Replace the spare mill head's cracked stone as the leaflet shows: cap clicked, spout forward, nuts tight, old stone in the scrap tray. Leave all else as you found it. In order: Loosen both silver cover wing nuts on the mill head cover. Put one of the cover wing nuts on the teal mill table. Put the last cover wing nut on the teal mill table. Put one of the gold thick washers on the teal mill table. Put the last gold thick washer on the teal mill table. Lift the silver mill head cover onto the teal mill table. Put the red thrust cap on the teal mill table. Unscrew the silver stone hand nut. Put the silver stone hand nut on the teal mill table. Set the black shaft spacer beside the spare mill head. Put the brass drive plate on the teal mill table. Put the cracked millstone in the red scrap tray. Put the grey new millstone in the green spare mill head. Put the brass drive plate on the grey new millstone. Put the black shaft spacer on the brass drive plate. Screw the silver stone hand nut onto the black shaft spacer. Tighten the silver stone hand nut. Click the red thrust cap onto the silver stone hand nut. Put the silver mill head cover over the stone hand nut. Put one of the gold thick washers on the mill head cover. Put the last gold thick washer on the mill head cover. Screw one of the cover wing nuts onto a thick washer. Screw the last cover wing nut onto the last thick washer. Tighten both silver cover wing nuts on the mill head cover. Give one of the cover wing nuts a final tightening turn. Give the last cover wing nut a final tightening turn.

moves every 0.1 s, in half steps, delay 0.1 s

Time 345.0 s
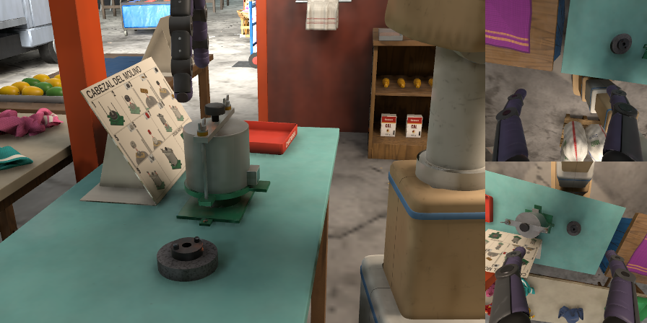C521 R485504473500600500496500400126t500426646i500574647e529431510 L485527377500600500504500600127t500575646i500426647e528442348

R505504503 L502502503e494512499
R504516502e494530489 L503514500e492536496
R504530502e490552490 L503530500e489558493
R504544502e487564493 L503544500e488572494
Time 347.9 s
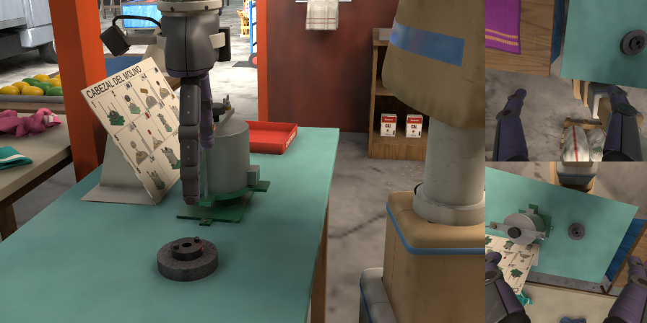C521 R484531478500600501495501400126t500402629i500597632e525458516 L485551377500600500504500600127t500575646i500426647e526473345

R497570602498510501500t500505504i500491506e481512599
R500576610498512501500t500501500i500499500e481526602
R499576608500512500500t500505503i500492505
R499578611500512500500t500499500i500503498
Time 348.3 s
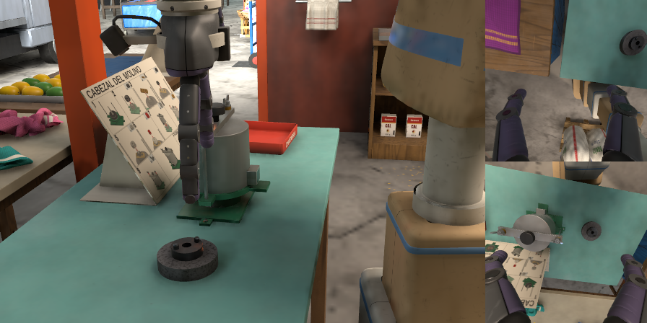C521 R483547500500600500487500401126t500405631i500593635e521462538 L485551378500600500504500600127t500575646i500426647e526473345

R499578608500510500500i500503498
R497580609500510500500t500498499
R498576601500510500500
R500564571i500501499
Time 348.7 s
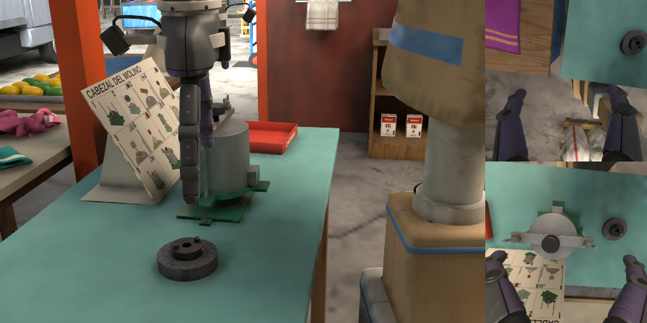C521 R482564522501600500479500402126t500404631i500595633e521472554 L485551378500600500504500600127t500575646i500426647e526473345

R501548537501504502500
R501528514
R501514504
R503506500
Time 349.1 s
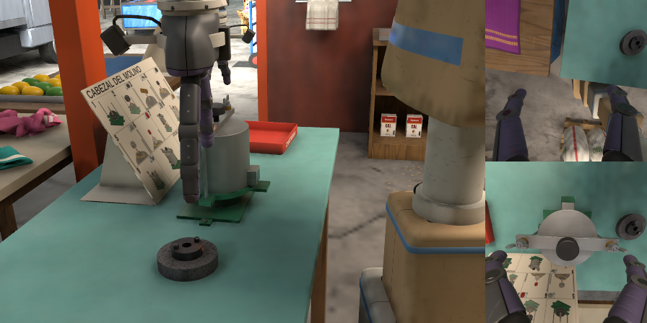C521 R482571527500600500478500403126t500404631i500595633e520476557 L485551378500600500504500600127t500575646i500426647e526473345

hold
hold
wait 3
R504494502
R506494501
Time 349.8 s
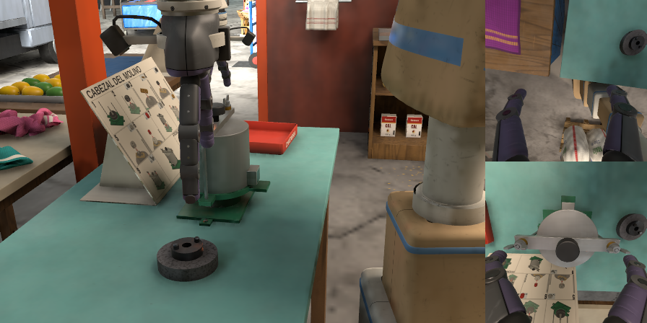C521 R482572527500600500478500403126t500404631i500595633e520477558 L485551378500600500504500600127t500575646i500426647e526473345

hold
hold
hold
R515518503498500501500
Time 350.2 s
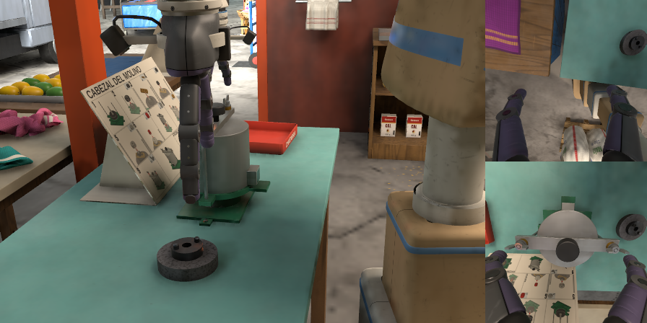C521 R482571527500600500478500403126t500404631i500595633e520477558 L485551378500600500504500600127t500575646i500426647e526473345

R527536505
R524548504
R514544504
R505526509
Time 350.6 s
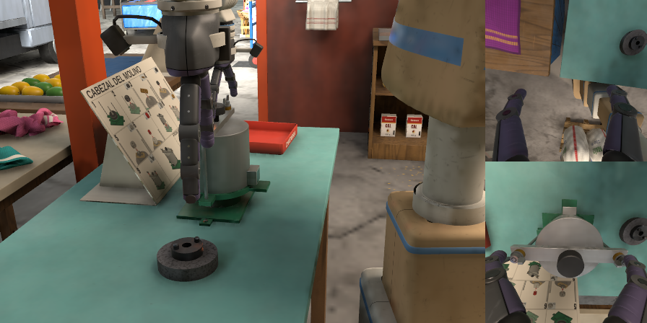C521 R486580527500600500478500403126t500404631i500595633e520482560 L485551378500600500504500600127t500575646i500426647e526473345

R498508514
R491498517e499514506
R481496518e497516502
R473498511
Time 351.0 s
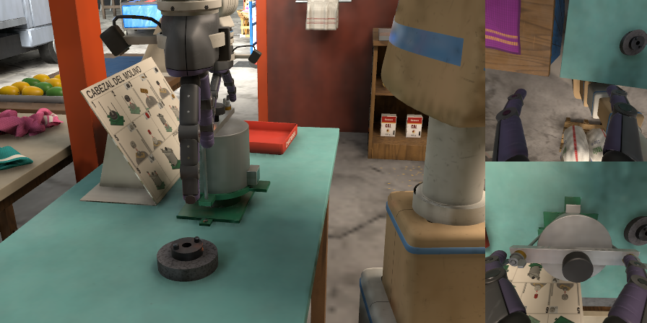C521 R484581530500600499478499403126t500404631i500595633e520484562 L485551378500600500504500600127t500575646i500426647e526473345

R467496503
R464498490498500501500
R468496479i500501499
R478496469i500502499
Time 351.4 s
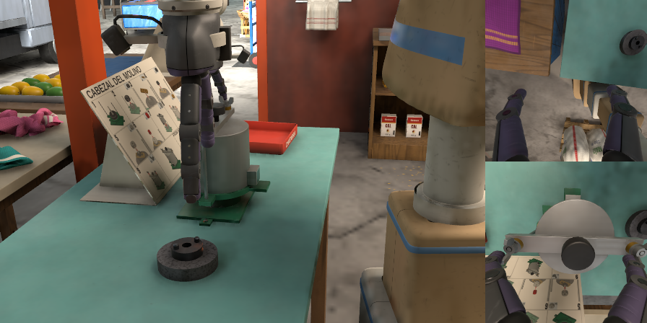C521 R477581529500600499477499403126t500402630i500593634e518486557 L485551378500600500504500600127t500575646i500426647e526473345

R491496463i500504498
R505496461t500503502
R517496464i500506496
R530496474t500504503
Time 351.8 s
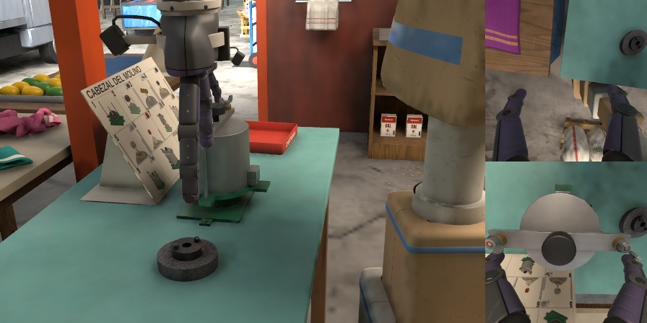C521 R477581523500600499477499403126t500403630i500594634e516486553 L485551378500600500504500600127t500575646i500426647e526473345

R537496486i500505496
R540496496
R542498508
R539498520
